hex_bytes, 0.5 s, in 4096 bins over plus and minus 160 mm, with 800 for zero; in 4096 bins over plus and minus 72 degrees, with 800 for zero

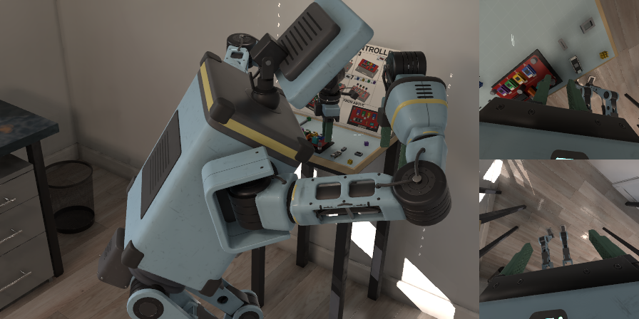R 351 656 1216, 0 100 0, 12 0 -99, 110. L 280 877 1755, 0 100 0, 7 0 -100, 32. Base. Camera 1757, 0 48 88, 100 0 0

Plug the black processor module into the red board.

8008008008008008000009059508AF80280045FB5A800800800
